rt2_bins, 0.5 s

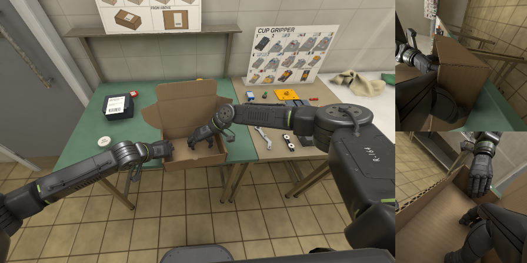R 510 -49 865, 0 1 -100, -3 100 1, 60, tips 12 3 104, 16 73 106, 3 79 105, -11 80 102, -24 81 90. L 491 101 871, 57 7 -82, -12 99 0, 5, tips 9 -29 104, 17 -47 104, 3 -48 104, -11 -47 102, -23 -47 92. Base. Camera 124 -6 1438, 64 -5 -77, -7 -100 0

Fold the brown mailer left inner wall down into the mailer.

0 129 128 128 128 128 128 46 128 128 128 128 128 128 128 128 128 128 128 128 128 128 128 127 129 140 128 132 126 235 124 142 133 129 122 130 128 126 129 128 126 129 128 127 128 128 128 128
